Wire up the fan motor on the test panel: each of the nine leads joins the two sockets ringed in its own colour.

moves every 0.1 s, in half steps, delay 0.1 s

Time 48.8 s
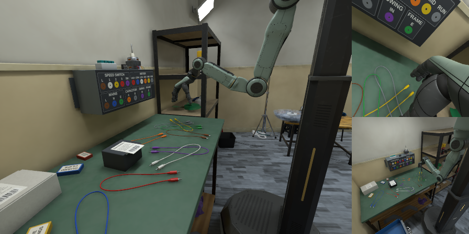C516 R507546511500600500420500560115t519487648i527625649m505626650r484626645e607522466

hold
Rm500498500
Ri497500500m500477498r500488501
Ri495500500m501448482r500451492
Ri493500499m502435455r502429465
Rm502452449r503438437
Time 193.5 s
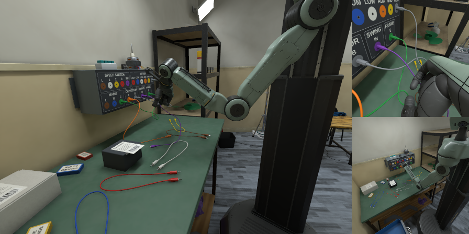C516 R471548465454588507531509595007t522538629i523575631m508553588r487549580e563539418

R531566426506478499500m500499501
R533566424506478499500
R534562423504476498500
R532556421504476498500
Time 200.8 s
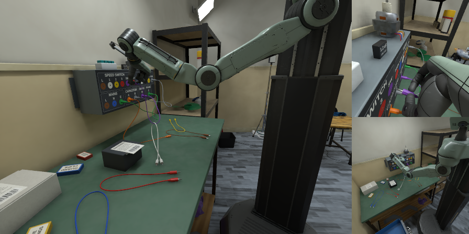C516 R443514465462588529550493586000t523542629i524567631m508554576r486552567e530505414

R484504505
R486502505
R490500503
R493498502
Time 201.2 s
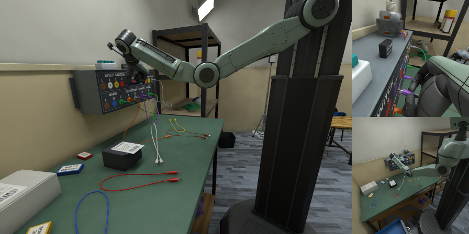C516 R440515466462588529550493586000t523542629i524567631m508554576r486552567e529503415

R496498502
R497496500
R497496500
R498496503
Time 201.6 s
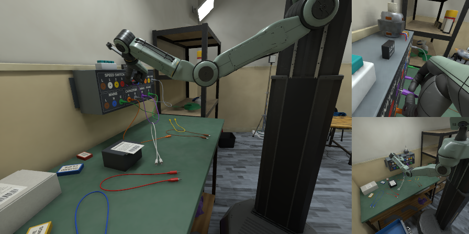C516 R439514466462588529550493586000t522542629i524567631m508554576r486552567e528501415

R498496503
R499496502
Ri501494496r500500501
Rt501506497
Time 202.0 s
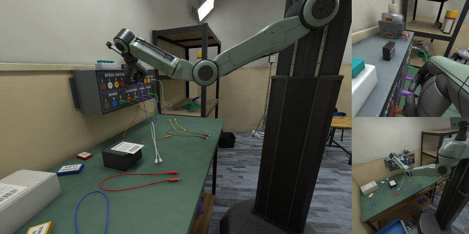C516 R439514466462588529550493586000t522542629i524567632m508554576r486552567e528501415

hold
Rt501507497i501493496
Rt501505498i501495497
hold
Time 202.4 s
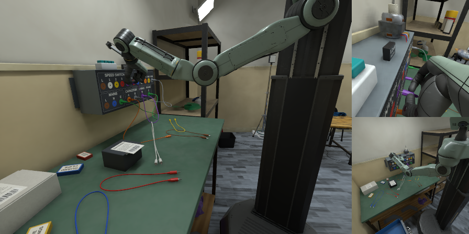C516 R439514466462588529550493586000t522542629i524567631m508554576r486552568e528501415

R499500502t502509496i502492495m500500501
Rt502512494i502489493
R499498504t502513493i502487492
Rt503516492i503485491m500500499
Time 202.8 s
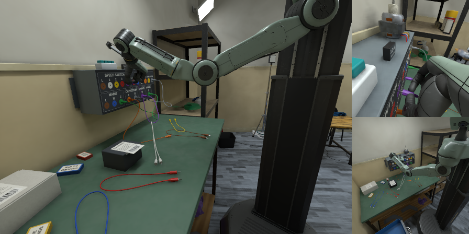C516 R439514467462588529550493586000t522543629i524567631m508554577r486552568e528501415

R496500505t503518490i504483489
R494500505t504521488i505481487
R491498506t504523487i505479485
R491500506t504525485i505477483
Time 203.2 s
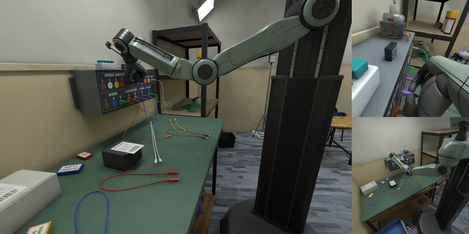C516 R438514467462588529550493586000t522543628i524567631m508554576r486552568e527500415

R490500507
R488500509
R486500509
R486500509
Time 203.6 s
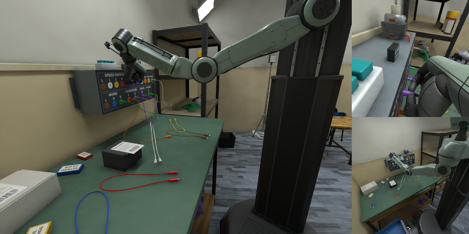C516 R437513467462588529550493586000t521544628i525567632m508554576r486552568e526498416

R487500508
R484502508
R484502508
hold
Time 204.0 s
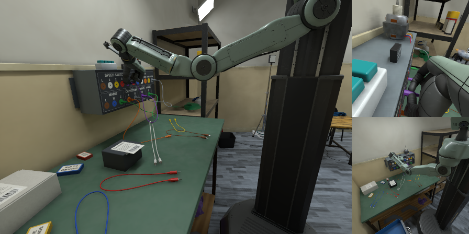C516 R436513468462588529550493586000t519544628i525568632m508554576r486552568e525496416

hold
R491502506
R498502503
R502502501
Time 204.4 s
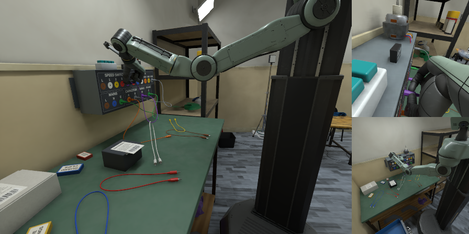C516 R436513468462588529550493586000t519544628i525568632m508554576r486552568e526496416

R507502500
R508502499
hold
hold
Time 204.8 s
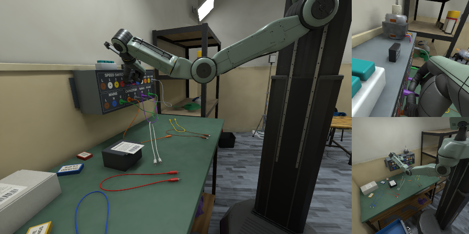C516 R436513468462588529550493586000t521544628i525567632m508554576r486552568e526498416

R503500500t502513494i502487492
R500500500t500501500i500499500
Rt500499500i500501500
R504496498
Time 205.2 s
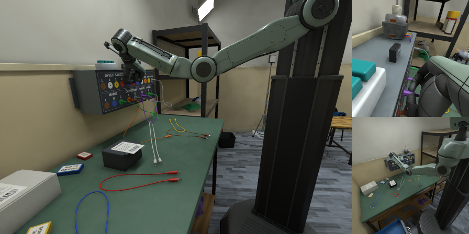C516 R436513468462588529550493586000t520543628i525568632m508554576r486552568e526497416

R520484490t500499500i500501500
R540474480501498498500t500498500i500501500
R554492476503492500500t500495500i499506500m500499502r500499502
R559522472503484500500t501494500i499507499m500499507r500498506
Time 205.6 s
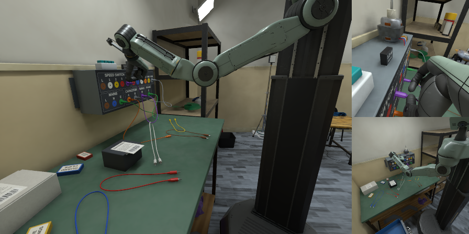C516 R442510465462588529549493587001t520542628i525569632m508554576r486552568e528501415

R560540470501480498500t502496500m500498509r500497508
R562546472504478498500m500499509r500498508
R567552475505476496500t501500500i500500499m500500507r500499506
R572562485504472495500
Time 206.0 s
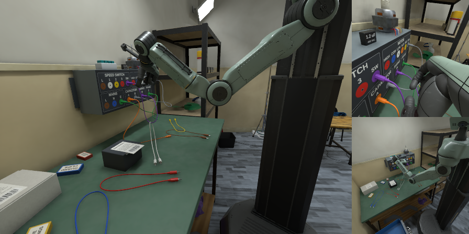C516 R456518459458588524534490593007t522537628i524576631m508552586r487549577e541520412

R572570495504470495500r500500502
R566578505502468494500m499501501
R559584512499468494500
R552588517498470496500m500500501
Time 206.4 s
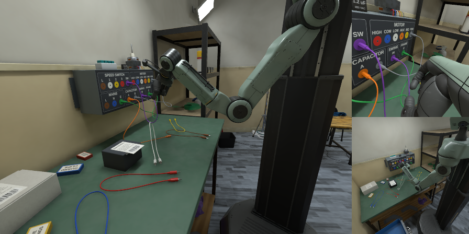C516 R471534458457589516511488599007t522537628i524575630m508552589r487549579e562539412

R548590519495472496500
R548590516492472497500
R549588512491472498500
R555584507492472497500
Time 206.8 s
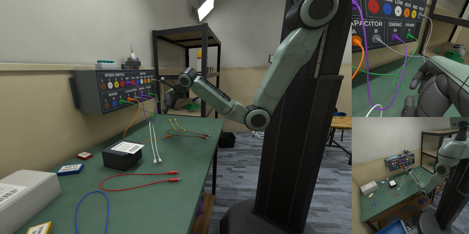C516 R481554461457590502488492599007t522537628i524575630m508552590r487549579e584549414

R560582503492470497500
R559578502493470492500
R553574500494474491500
R533566500498482493500
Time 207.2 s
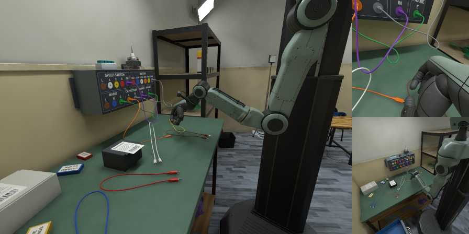C516 R494572461462592488466498594007t522537628i524575630m508552590r487549579e603554413

R516556499500490497500
R506534499
R503512500
hold
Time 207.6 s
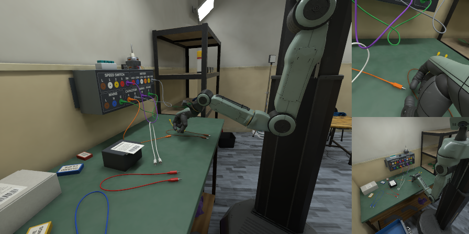C516 R498582461465593485459500591007t522537628i524575630m508552590r487549579e610555411

hold
R475506506
R453512512500500497500
R445518513
R446522512500498500500
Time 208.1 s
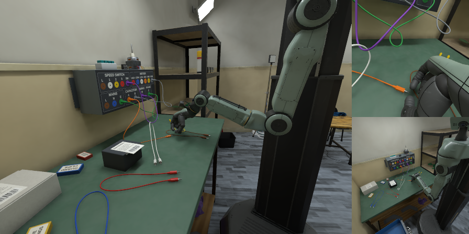C516 R493583462466593485460500591007t522537628i524575630m508552590r487549579e605554413

R465526506
R488528499
R498524496
R500520497
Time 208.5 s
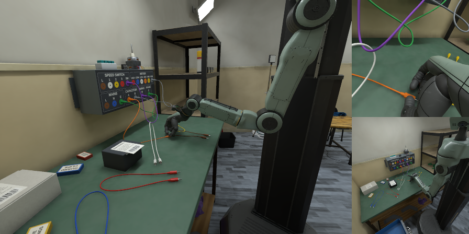C516 R485589463467593484459501591007t522537628i524575630m508552590r487549579e599553415

hold
hold
Rt500501501i500498500
Rt500504500i500495500
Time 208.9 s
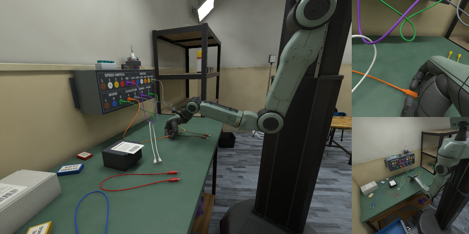C516 R485592463466593484459500591007t522537628i524575630m508552590r487549579e600553415

hold
Rt500504500i500495500
Ri501495500
Rt500502500i501495500
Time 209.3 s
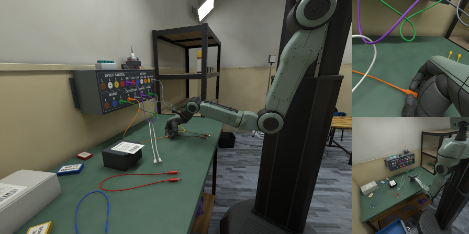C516 R485592463466593484459500591001t522541628i524570631m508552590r487549579e600553415

Rt500499499i500499499
Rt500501498i500498498m500500498r500500498
R500502500t501504498i501496497m500499496r500500496
Rt501505498
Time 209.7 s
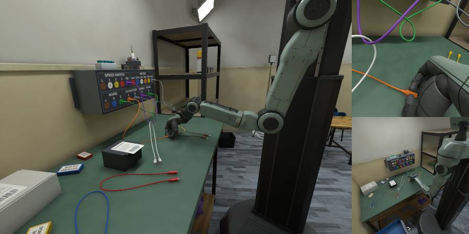C516 R485592463466593484459500591000t522541628i525568630m508552589r487549578e600553415

Rt501506498i501495498m500500496r500500497
Rm500500496r500500497
Rm500500496r500500497
Rm500500496r500501497
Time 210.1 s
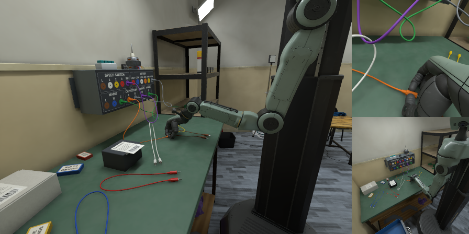C516 R485592463466593484459500591000t522542628i525567630m508552583r487549574e600553415

Rm500500496r500501497
R501498498500502500500
R501488488500508500500m500500497r500501497
R505478474497514500500
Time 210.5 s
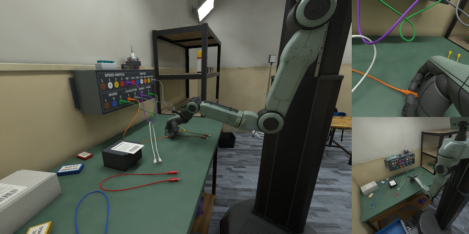C516 R485591463466593485460500592000t522542628i525567630m508552579r487550571e600553415

R509480459496522502500i501495498m500501498r500501498
R513486450496530502500
R514488448499534502500t501506498m500502499r500501499
R514490448500536503500
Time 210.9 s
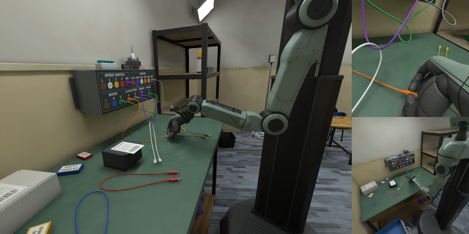C516 R487587454462592490478502598000t522542628i525567630m508553577r487551568e601554412

R516494447502536501500
R518500443501536498500
R522504441499536494500
R523506440499536494500
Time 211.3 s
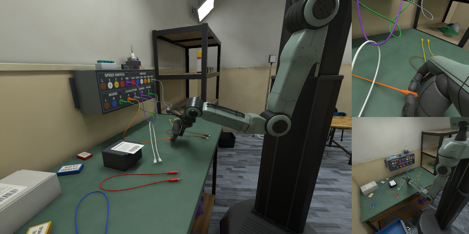C516 R491587442460592502506501600000t522542628i525567630m508554576r486552568e601554408

R525508444498534496500
R526512449500530497500
R521518463500522497500
R513524477500514497500
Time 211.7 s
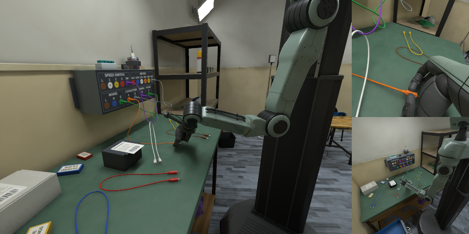C516 R497589431463592512530500595000t522542628i525567630m508554576r486552568e597553405

R507518490
hold
R500500500
hold
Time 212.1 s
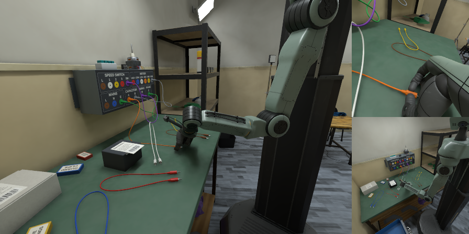C516 R499591429465593513534500594000t522542628i525567630m508554576r486552568e596553404

R500500500500500500500t501504498i500496498
Rt500501499i500499499
Rt500499500i500501500
hold
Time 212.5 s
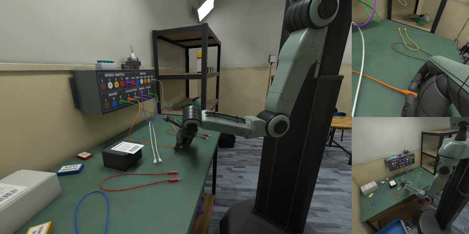C516 R498591429465593513534500594000t522542628i525568631m508554576r486552568e596553404

Rt500499500i500501500
Rt500499500i500501500
Rt500497500i500503500
Rt500495500i499506500m500499504r500499503
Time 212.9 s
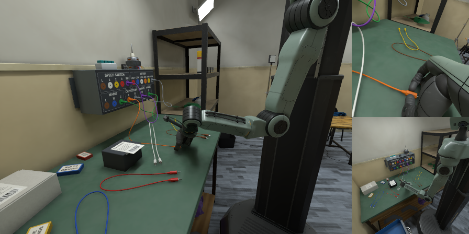C516 R498591429465593513534500594002t522541628i525569631m508554576r486552568e596553404

Rt500496501m500499508r500498507
Rt500499501m500498509r500497508
Rm500500507r500498508
Rt500501500m500500505r500499505
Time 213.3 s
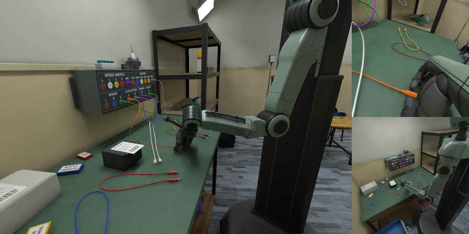C516 R499591429465593513534500594007t522537629i524575631m508552585r487549575e596553404

R500494500t500499500i500502500m500500504r500500503
R500470500r500500502
R498448499500498500500t500498500
R492450494496482495500
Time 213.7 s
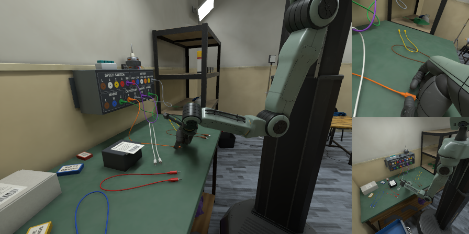C516 R498587429464593513534500594009t522536629i524577631m508552589r487548579e596553404

R484466491492466491500
R480484487490454490500
R478494486492448491500
R481496483495448494500
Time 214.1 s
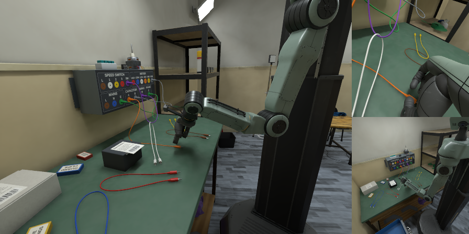C516 R495581426469595498507504600010t522536629i524577631m508552589r487548580e596553405

R483496482497448498500
R483496482497446498500
R483494479497446498500
R483494479497446498500
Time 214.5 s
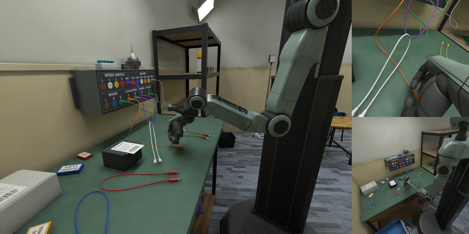C516 R491580422477596484467507594010t522536629i524577631m508552589r487548580e599554407

R483494479497446498500
R483494479497446498500
R485492481494446498500
R485492481493448500500
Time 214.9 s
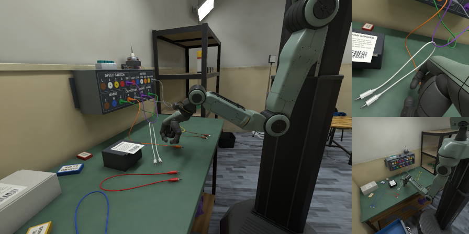C516 R488579416488596475432511572010t522535629i524577631m508552589r487548580e599554408

R483492482493448500500
R484490485493446500500
R486490489492446501500
R488496493494446501500
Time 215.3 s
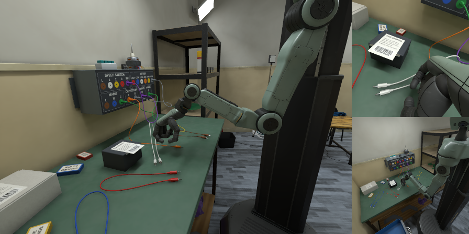C516 R485577412501595467409514538010t522535629i524577631m508552589r487548580e594552411

R491502496494448501500
R491508498494448501500
R493512502494446501500
R496512505494446501500
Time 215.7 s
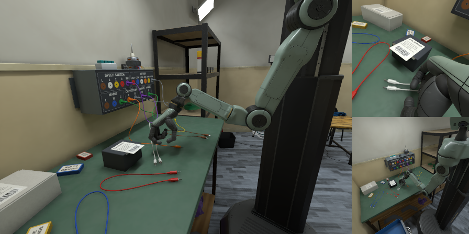C516 R484577411514593467401514498010t522535629i524577631m508552589r487548580e586550415

R498512509492448501500
R500514510490448503500
R502514511489448504500
R503510512488450506500
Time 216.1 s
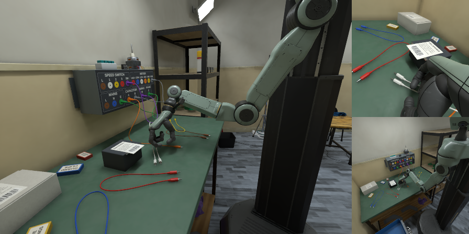C516 R484580413526592469410511458010t522535629i524577631m508552589r487548580e576545421

R506508512488454506500
R506506512490464507500
R504502508490472507500
R502500504
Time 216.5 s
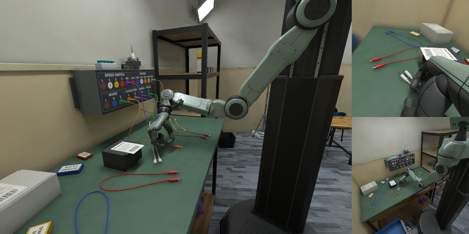C516 R485582416531590470428502431010t522535629i524577631m508552589r487548580e567540427

R502500501497496500500
hold
hold
R520506523503498500500
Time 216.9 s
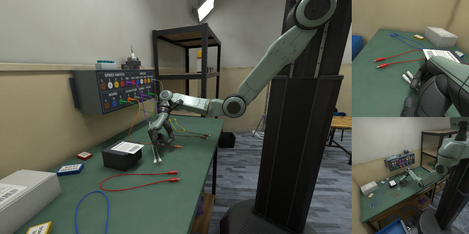C516 R485582416531590469431499428010t522535629i524577631m508552589r487548580e565538428

R540512546503494500500
R551514559500492500500
R551516559498492499500
R536528535
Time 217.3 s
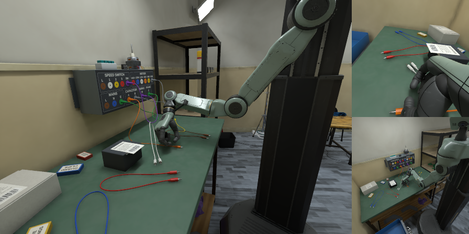C516 R494584426532590471434500425010t522535629i524577631m508552589r487548580e569540431

R518536509
R505532496
R500520497
R500510500
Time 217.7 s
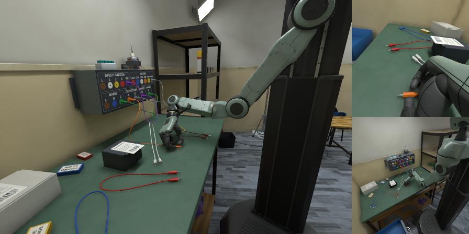C516 R498591429533590471435500424010t522535629i524577631m508552589r487548580e571541432

hold
hold
Rt500501500i500498500
Rt500505500i500495500
Ri500495500
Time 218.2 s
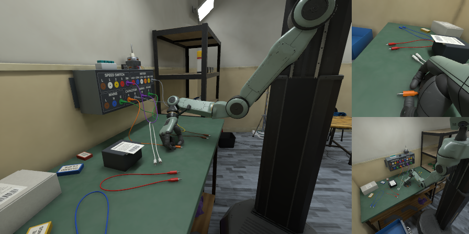C516 R498592429533590472435500424009t523536628i524576631m508552589r487548580e571541432

Ri500495500
Ri501495500
Ri501495500
Rt500502500i501495500
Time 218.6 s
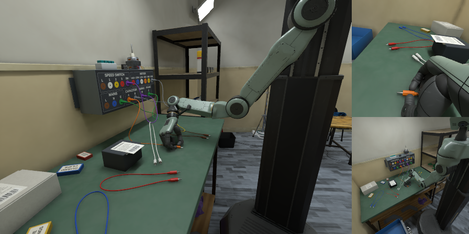C516 R498592429533590472435500424001t523541628i524570631m508552589r487548580e571541432

Rt500499500i500499499
Rt500502499i500498498m500500497r500500497
Rt500504498i500496497m500499496r500500496
R500500500t500504498
